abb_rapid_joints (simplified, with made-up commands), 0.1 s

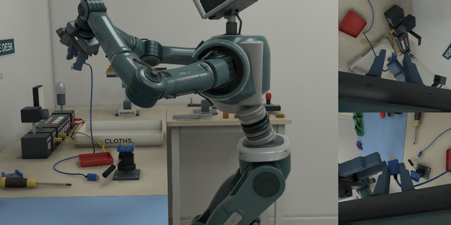R joints 93 -13 -55 50 -84 79 36, 491 224 342, -8 73 -67, 40 -60 -70, 20. L joints 78 62 -39 104 -83 88 -77, 491 262 354, 48 -49 -73, 69 -30 66, 36. Torso joints 348. Base. Camera -89 1674 466, 19 -96 -18, -98 -19 -2
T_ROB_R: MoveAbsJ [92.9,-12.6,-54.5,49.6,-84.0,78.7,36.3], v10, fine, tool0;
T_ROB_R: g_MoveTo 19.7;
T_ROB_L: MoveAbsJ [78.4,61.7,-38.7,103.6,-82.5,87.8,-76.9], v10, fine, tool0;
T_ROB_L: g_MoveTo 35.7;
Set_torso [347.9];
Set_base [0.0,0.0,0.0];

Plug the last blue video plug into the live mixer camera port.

T_ROB_R: g_MoveTo 0.0;
T_ROB_L: MoveAbsJ [79.2,65.0,-39.8,106.4,-82.8,89.0,-69.1], v150, fine, tool0;
Set_base [-0.1,0.0,0.0];
